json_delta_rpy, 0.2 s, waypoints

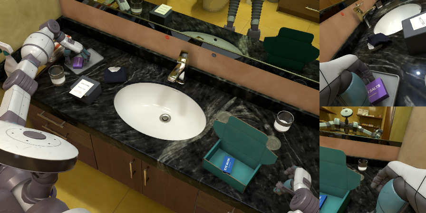R 873 -427 1009, 8 43 -90, 98 13 15, 67, tips 21 14 153, 30 101 155, 6 102 154. L 690 844 846, 0 0 -100, -78 62 0, 69, tips 21 -12 153, 30 -100 154, 6 -102 154. Base. Camera 50 -611 2242, 43 49 -76, 76 -65 2

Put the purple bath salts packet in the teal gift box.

{"right": {"position": {"x": -0.1, "y": -0.2, "z": -0.1}, "thumb": {"thumb_x": 0.0, "thumb_y": -0.4, "thumb_z": -0.4}, "index": {"index_x": 0.0, "index_y": -0.1, "index_z": 0.1}}, "left": {"position": {"x": -0.1, "y": -0.3, "z": 0.1}, "rotation": {"roll": 0.1, "pitch": 0.0, "yaw": 0.0}, "grip": 0.51, "thumb": {"thumb_x": 0.0, "thumb_y": -4.0, "thumb_z": 0.0}, "index": {"index_x": 0.0, "index_y": 5.0, "index_z": 0.0}, "middle": {"middle_x": 0.0, "middle_y": 5.0, "middle_z": 0.0}}, "base": {"forward": 0.0, "left": -0.2, "turn_left": 0.0}}
